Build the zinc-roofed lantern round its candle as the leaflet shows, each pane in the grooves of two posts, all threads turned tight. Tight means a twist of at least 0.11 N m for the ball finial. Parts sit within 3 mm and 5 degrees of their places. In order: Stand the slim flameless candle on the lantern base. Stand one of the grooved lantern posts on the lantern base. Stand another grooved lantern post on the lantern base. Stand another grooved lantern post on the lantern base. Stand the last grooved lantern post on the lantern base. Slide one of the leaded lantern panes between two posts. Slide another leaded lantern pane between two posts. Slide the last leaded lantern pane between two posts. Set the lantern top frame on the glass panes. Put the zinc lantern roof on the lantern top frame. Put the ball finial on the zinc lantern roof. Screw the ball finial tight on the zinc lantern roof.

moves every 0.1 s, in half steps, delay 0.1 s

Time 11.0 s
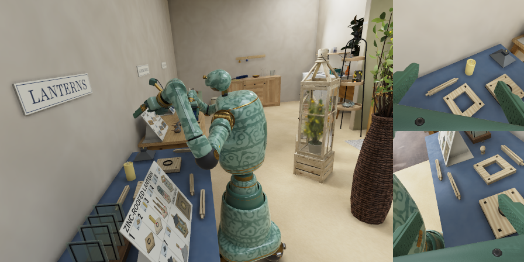C520 R476599596488553416401502515110e512613691 L435559480427549548561513578110e500598438

hold
E511494
E536478
E567459
E589445
E591444
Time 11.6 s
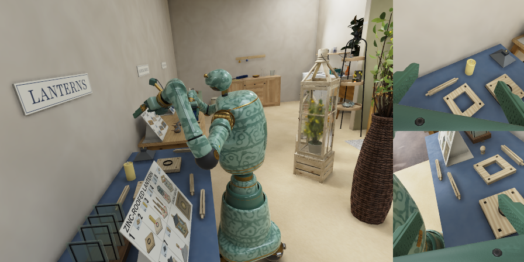C520 R476599596488553416401502516110e512613691 L435559480427549548561513578110e500598438

E569457
hold
hold
hold
hold
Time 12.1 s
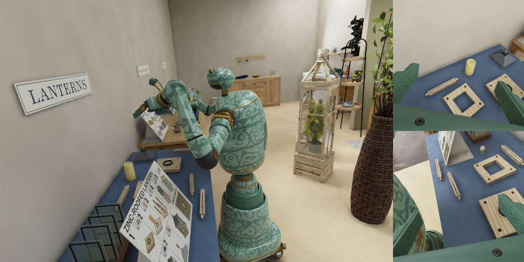C520 R476599596488553416401502515110e512613691 L435559480427549548561513578110e500598438

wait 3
E491502
E468509
E434517
E401526
E375533
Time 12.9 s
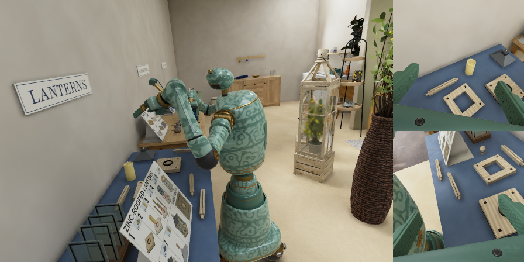C520 R476599596488553416401502515110e512613691 L435559480427549548561513578110e500598438

E364536
E368535
E387530
E419521
hold
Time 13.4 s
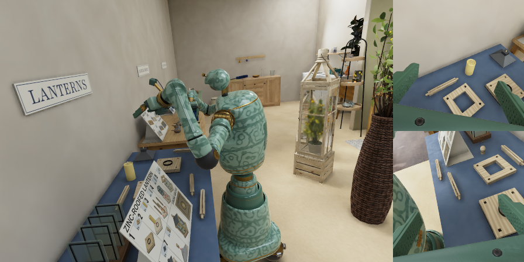C520 R476599596488553416401502515110e512613691 L435559480427549548561513578110e500598438

hold
hold
hold
hold
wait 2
R507492521500508498497
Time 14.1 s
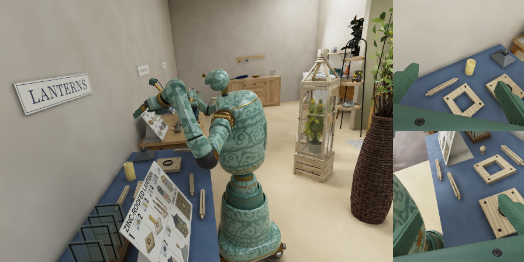C520 R476599596488553416401502515110e512613691 L435559480427549548561513578110e500598438

R517482546500518498500
R525472569501526496494 L502498502
R529466582501530496487
R531464594501534494500
R534464598501536494494
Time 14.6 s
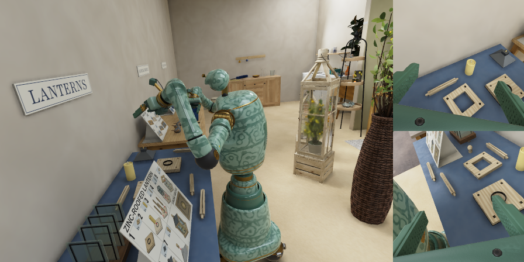C520 R480594609475554420405504532094e526609700 L435559480427549548561513578110e500598438

R533466592501534494500
R532468584501532494500e621456519
R529470580501530494493e592482506
R529470580501530496500e552518496
R530468586501530494494e523538494
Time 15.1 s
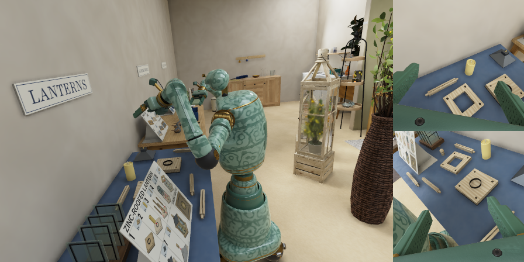C520 R488586632455556431420508559081e556599707 L435559480427549548561513578110e500598438

R533466594501534494500
R536464600501538492494
R539464603501538492500
R539464605503538491494
R539466605503538491500
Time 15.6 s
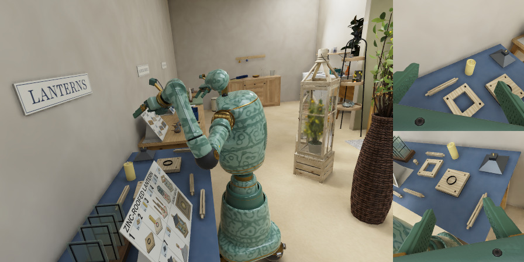C520 R497577656439559448443512581069e561607705 L435559480427549548561513578110e500598438

R543472603503540491495
R546482598503540493500
R550492595503540493497
R553502591501540492500
R556514584501540492500e548508486
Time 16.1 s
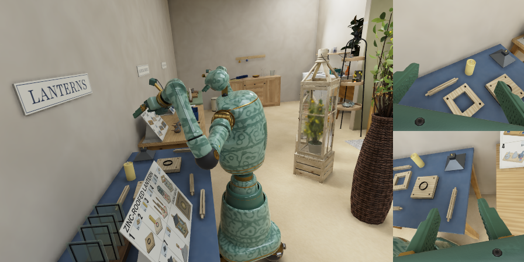C520 R508571682428564472474512596055e568605704 L435559480427549548561513578110e500598438

R561526579501540492500e564514480
R567536576503542491497e578520469
R570546572503542491500e583526460
R573556565503540491500e591532447
R577566563501540492500e591536437
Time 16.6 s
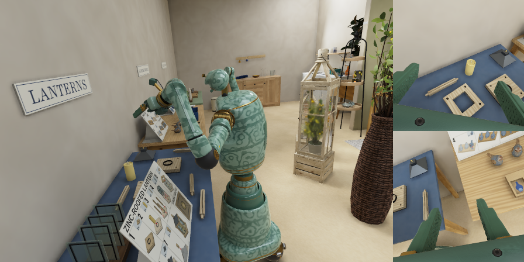C520 R524578703427568499510512599052e584610698 L435559480427549548561513578110e500598438

R578568558501540492500e590534427
R578570558501540492500e583530422
R580570556501540494500
R580570556503540493500
R580570556503540491500
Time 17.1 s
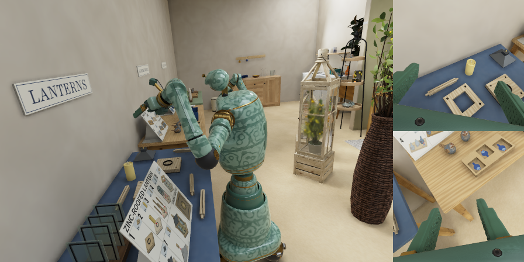C520 R544595718435572525545510589052e605619680 L435559480427549548561513578110e500598438

R580572556501540492500
R580572554501540494500e521528444
R580572554501540494500e520524446
R580572554501540492500e520514450
R575568551501538492500e514514459
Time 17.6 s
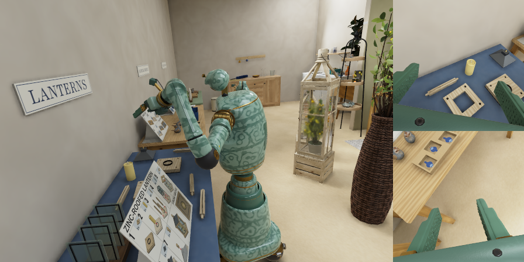C520 R564613733452575546573505568052e612627664 L435559480427549548561513578110e500598438

R568560544501534494500e511510466
R554550536501528496500e508506474
R543538528499522496500e507500483
R523522515500512498500e505500491
hold
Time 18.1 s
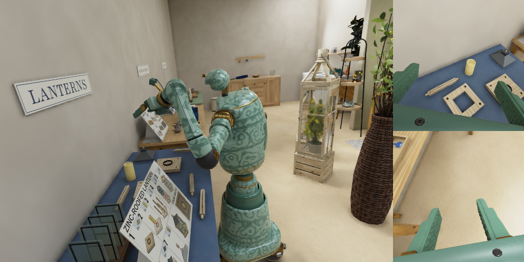C520 R581627743471577557589500545052e615628656 L435559480427549548561513578110e500598438

hold
hold
B500499499
B497495490
R500500502 B491489474
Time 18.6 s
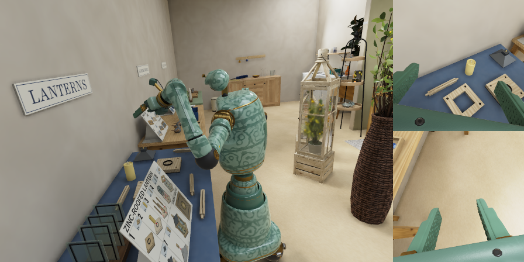C520 R582628744472577558590500544052e615629656 L435559480427549548561513578110e499598438

B484481456
B480475443
B478473437
B478473438
B481476445
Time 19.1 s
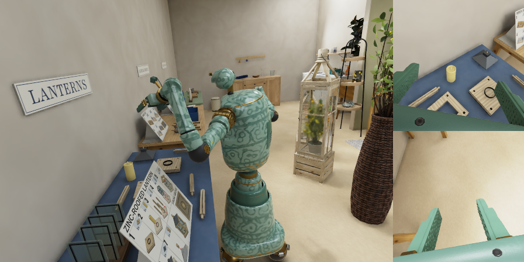C520 R621628746481577561596500529052e639628653 L434559509436549559573513567110e490598456

B486482459
B492490477
L496502495
hold
hold
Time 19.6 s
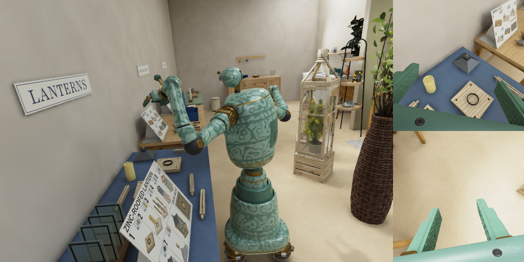C520 R651628742489577563599500517052e658629648 L436559530444549567580513558110e485598472

hold
hold
hold
hold
hold
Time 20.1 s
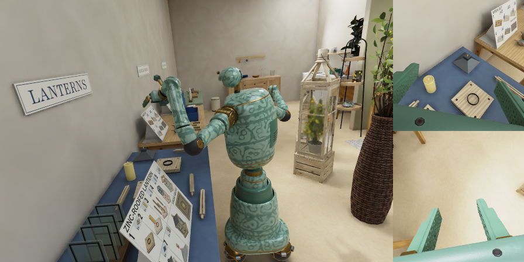C520 R650628742489577563599500517052e658629648 L436559530444549567580513558110e486598471

L498502501500500500497
L486518504
L471536509499498498495
L454560515499496498500
L442574518499494498495
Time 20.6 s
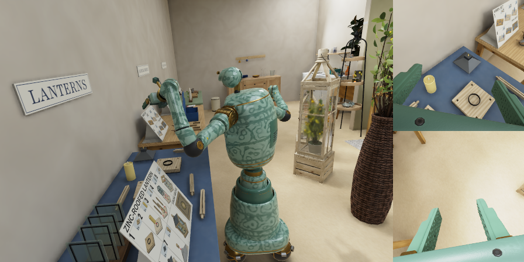C520 R650628742489577563599500517052e658629648 L433562530444549566580513558102e485601472

L434584520500494496500
L432586519499492494496
L432590519497488495500
L432590521497484493497
L432588521498482490500
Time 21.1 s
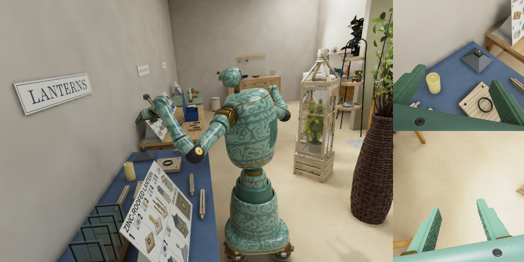C520 R650628742489577563599500517052e658628648 L416584536441552562577511563093e486611474

L432588519497478488500
L431590517496474486500e484502512
L431590517496470486500
L433588518497468484500
L435586517496466482500e461498534
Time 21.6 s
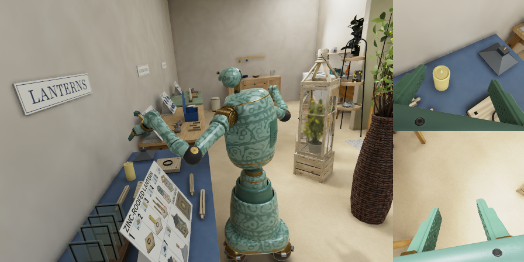C520 R650628742489577563599500517052e658629648 L398608541437561548563505577090e482612477

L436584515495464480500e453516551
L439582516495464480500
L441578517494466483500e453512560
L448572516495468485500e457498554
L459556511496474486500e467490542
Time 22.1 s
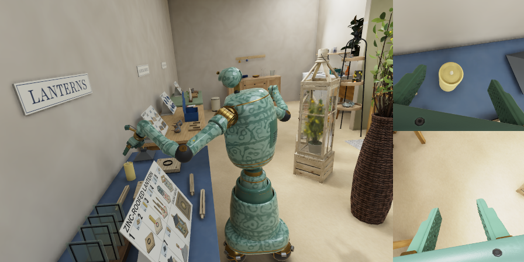C520 R650628742489577563599500517052e658629648 L382631545438574526538500593090e471614490

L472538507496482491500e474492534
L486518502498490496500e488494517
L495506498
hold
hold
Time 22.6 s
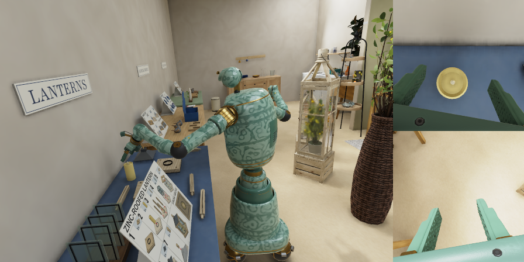C520 R650628742489577563599500517052e658628648 L376640547441579515525500597090e465613497

hold
hold
L520494504
L540490510e510480471
L550496512
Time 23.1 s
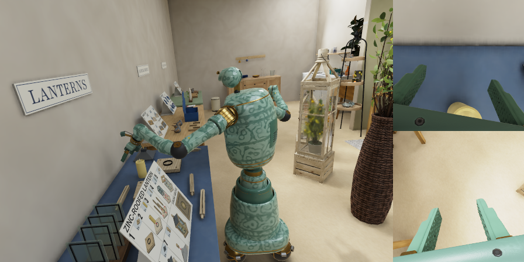C520 R650628742489577563599500517052e658628648 L377640547440579515525500597090e466613496

L549506510
L546512509
L540510505
L525504501
L509502500
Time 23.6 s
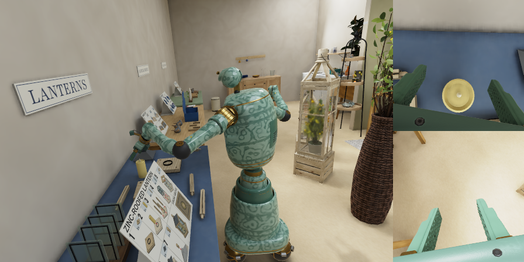C520 R650628742489577563599500517052e658629648 L389641550440579515525500597090e470610489

hold
L500500500
hold
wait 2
L502498499
L502498499500498500500
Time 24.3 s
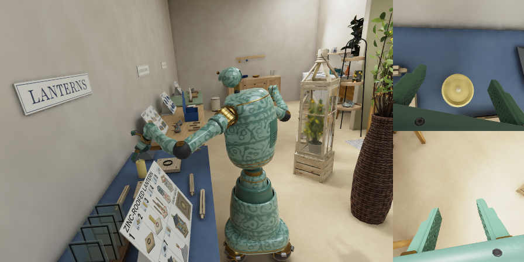C520 R650628742489577563599500517052e658629648 L391641550441579515525500597090e470610488

hold
hold
hold
L498518505
L498538510
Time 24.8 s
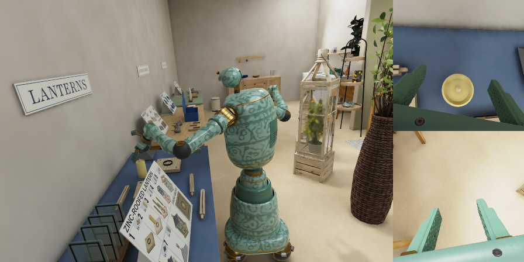C520 R650628742489577563599500517052e658629648 L391641550440579515524500597090e470610488

L498554510
L497556508
L498552505
L501546502
L502540499
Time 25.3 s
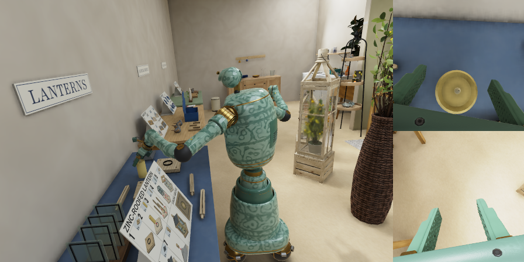C520 R650628742489577563599500517052e658629648 L390654552441579515524500597090e471615490

L499532498
L500520500
hold
hold
L502498499500500500460
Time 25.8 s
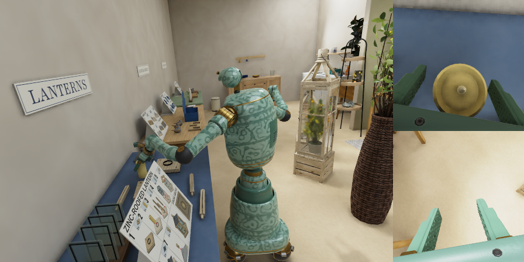C520 R650628742489577563599500517052e658629648 L390661552440579515524500597090e472618491

L500498500500500500460
L500500500500500500460
L500500500500502500490
L500500500500500500490
L500500500500500500490
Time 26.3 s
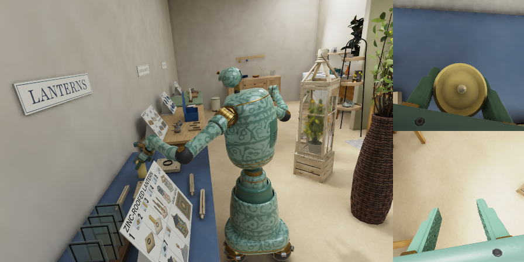C520 R650628742489577563599500517052e658629648 L390661552441579515525500597055e472618491

hold
hold
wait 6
L500480500
L504458503500502500500
L517436512498508501500
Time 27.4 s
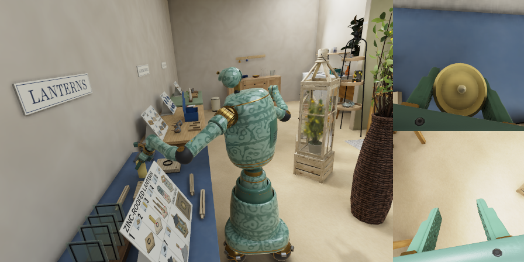C520 R650628742489577563599500517052e658629648 L390660552441579515525500597055e472618491

L534430521498518501500
L550446536500528500500
L562468546500534500500
L568482550500538500500
L570486549500538500500
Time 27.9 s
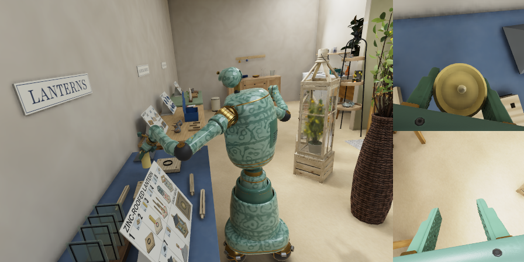C520 R650628742489577563599500517052e658629648 L400646559444579525542501591055e472611487

L569490547500538500500
L568492545502540499500
L566494542502540499500
L566498537500538500500
L562502533500536500500
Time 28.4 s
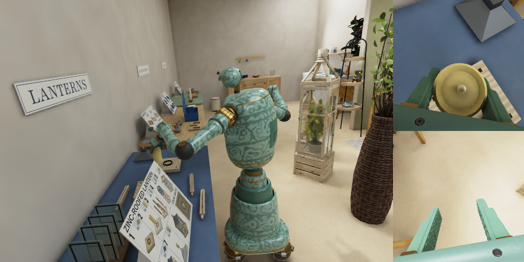C520 R650628742489577563599500517052e658629648 L417644571456579543570500572055e474609484

L556504529500534500500
L543502522500528500500
L532502516500520500500
L517500508502510499500
hold
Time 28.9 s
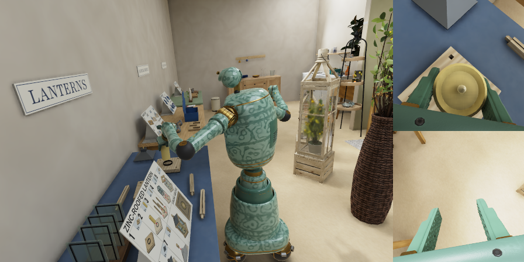C520 R650628742489577563599500517052e658629648 L430644578468579553586501551055e475608482

hold
hold
L499512498
L500524496
L501528497
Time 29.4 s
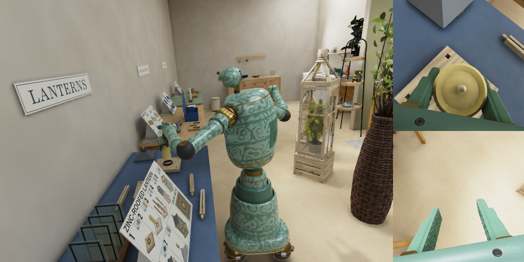C520 R650628742489577563599500517052e658629648 L431645578469578554587500550055e475608482

L501522497
L502512499
hold
hold
L500500500
L500504500
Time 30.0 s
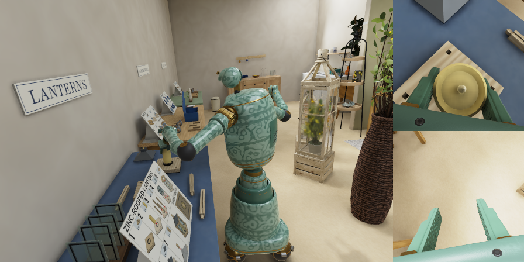C520 R650628742489577563599500517052e658629648 L431650578469578554587500550055e476609482

L500506500
L500508500
L500510500
L502510499
L502510499
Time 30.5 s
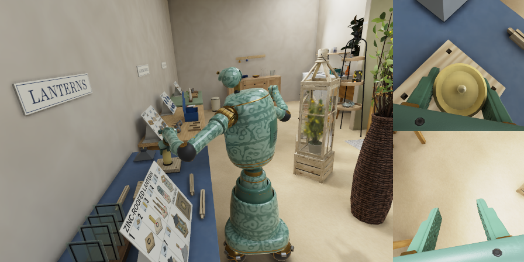C520 R650628742489577563599500517052e658629648 L431652578469578554587500550055e476610482

L500510500
L500508500
L500498500
hold
hold
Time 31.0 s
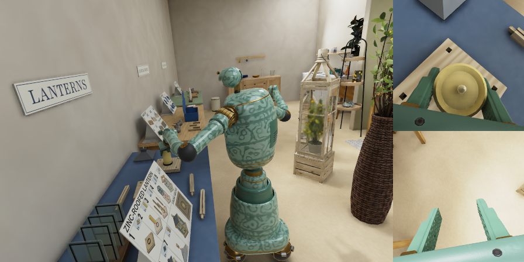C520 R650628742489577563599500517052e658629648 L431653578469578554587500550055e477611482

hold
hold
hold
L500500500500500500533
hold
hold
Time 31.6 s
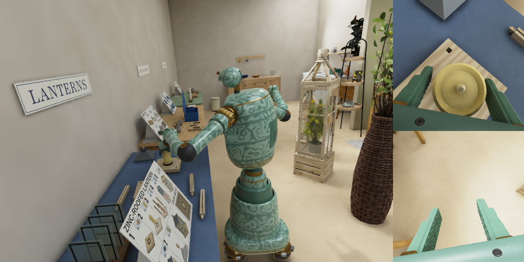C520 R650628742489577563599500517052e658629648 L431653578469578554587500550087e477611482

hold
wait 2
L502478499
L502452499
L502424499
L498412496497502499500
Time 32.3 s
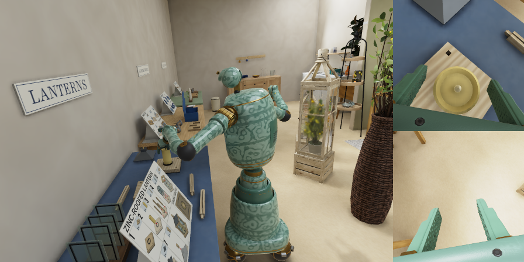C520 R650628742489577563599500517052e658629648 L431647578469578554587500550088e476609482

L489420485488504497500
L479438474477508493500
L474462468469510490500
L471482463466512489500
L469490462464512490500
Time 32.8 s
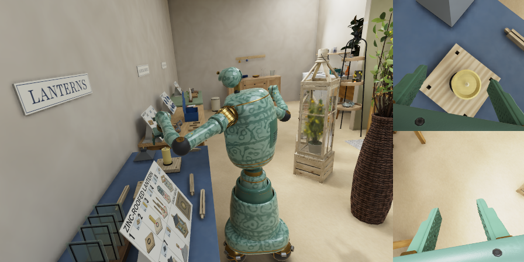C520 R650628742489577563599500517052e658629648 L427631572476588541590504544088e470604486

L468490460464510490500
L468490460463510491500
L469490462463512491500
L469488462464510490500
L470488465467510491500
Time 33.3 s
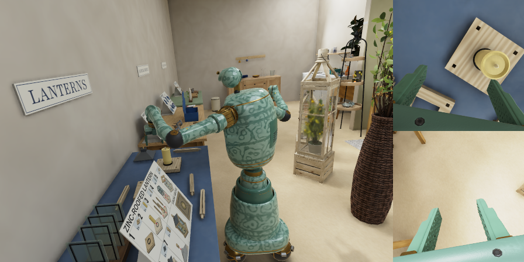C520 R650628742489577563599500517052e658629648 L418628562487598513594509532088e462597496

L477490471475508494500
L483494479480506496500
hold
L496498497
hold
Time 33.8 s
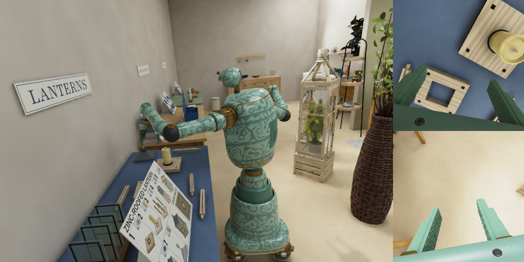C520 R650628742489577563599500517052e658629648 L414627556491600497596509525088e459591502

hold
hold
B505505500
B512513501
B519521502
B523525502
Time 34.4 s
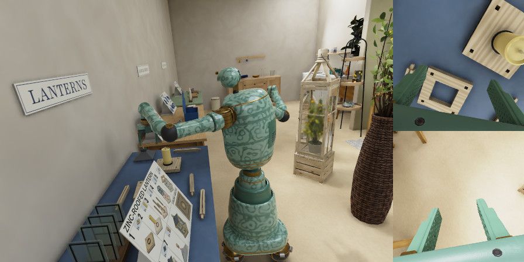C520 R646629741489577563599500517052e654629648 L409626555491600497596510526088e456591501

B523525502
B519520502
B512513501
hold
hold
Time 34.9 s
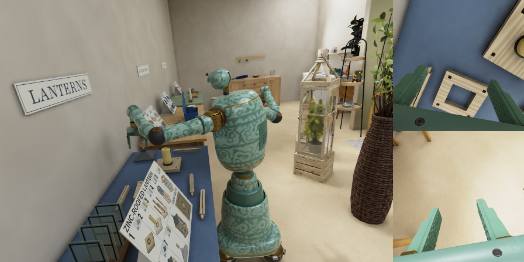C520 R631628737489577563598500518052e640629644 L396627550491600497596509526088e442591496

hold
hold
hold
hold
hold
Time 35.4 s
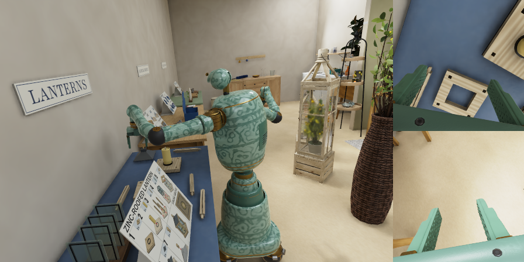C520 R631628737489577563598500518052e640629644 L396627550491600497596509526088e442591495

L495512494495502498497
L486526484488504497491e495488509
L480540476480506494500e493482514
L475548470472508493494e490486522
L473558466470510492500e485490534
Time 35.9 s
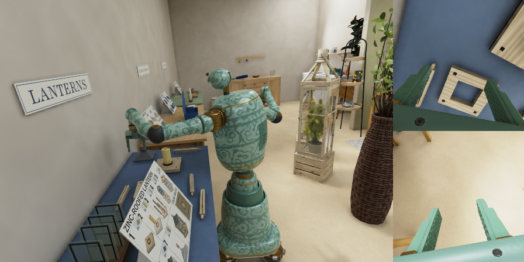C520 R631628737489577563598500518052e640629644 L393633546494599486597509522073e441589497

L471560465468510493493e485494538
L470560463468510493500e484496543
L470560463467510491494e483502550
L468558464468510493500e483508554
L468558464468510493494e484514560
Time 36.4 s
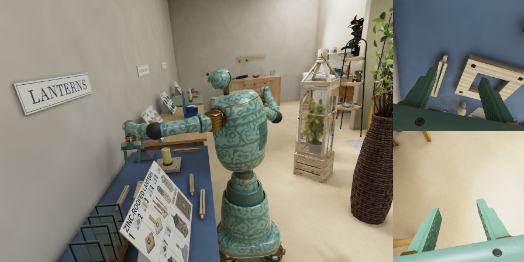C520 R632628737489577563598500518052e640629644 L385649537500591459599505511060e437588508

L469556466470510492500
L473552471472508493500
L479540479478506495500
L486528484486506498500
L492514493
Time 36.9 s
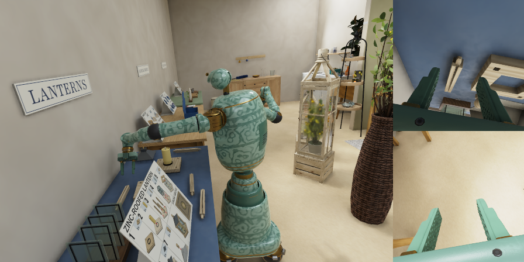C520 R631628738489577563598500518052e640629644 L378662529502579438600500503054e434594523

L498506496498502501497
L500500500500500500497
hold
hold
hold
L502508481503500501500
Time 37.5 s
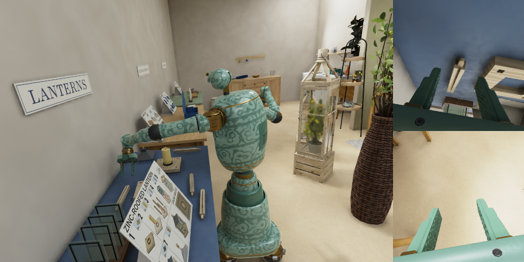C520 R631628737489577563598500518052e640629644 L378663528501578437600500502051e434596525

L505516463504500500500
L506524446507500501500
L505530440507500501500
L506536442506498499500
L505538454504498500500
